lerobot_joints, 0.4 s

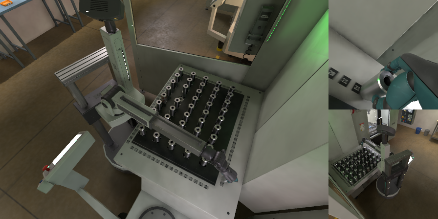R joints -11 88 324 1 -51 -2, 943 197 60, 0 0 -100, 98 22 0, 50, tips 15 20 122, 24 87 123, 6 84 122, -8 28 68, -17 30 59. Torso joints 623. Base. Camera 831 -275 1216, -40 40 -83, 71 70 0
{"j1.pos": -11.3, "j2.pos": 88.4, "j3.pos": 323.5, "j4.pos": 1.1, "j5.pos": -51.3, "j6.pos": -1.7, "grip.pos": 54, "thumb_x.pos": 15.1, "thumb_y.pos": 20.2, "thumb_z.pos": 121.5, "index_x.pos": 23.6, "index_y.pos": 87.1, "index_z.pos": 123.2, "middle_x.pos": 5.9, "middle_y.pos": 83.7, "middle_z.pos": 121.9, "ring_x.pos": -8.2, "ring_y.pos": 28.2, "ring_z.pos": 68.3, "little_x.pos": -17.0, "little_y.pos": 30.2, "little_z.pos": 58.7, "t1.pos": 622.7, "forward.pos": 0.0, "left.pos": 0.0, "turn_left.pos": 0.0}

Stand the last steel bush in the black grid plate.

{"j1.pos": -11.2, "j2.pos": 88.4, "j3.pos": 323.1, "j4.pos": 1.1, "j5.pos": -51.2, "j6.pos": -1.7, "grip.pos": 75, "thumb_x.pos": 15.1, "thumb_y.pos": 7.8, "thumb_z.pos": 122.1, "index_x.pos": 23.8, "index_y.pos": 95.5, "index_z.pos": 121.3, "middle_x.pos": 5.9, "middle_y.pos": 87.9, "middle_z.pos": 122.9, "ring_x.pos": -8.1, "ring_y.pos": 30.2, "ring_z.pos": 74.6, "little_x.pos": -17.0, "little_y.pos": 31.2, "little_z.pos": 66.3, "t1.pos": 622.7, "forward.pos": 0.0, "left.pos": -0.1, "turn_left.pos": 0.0}
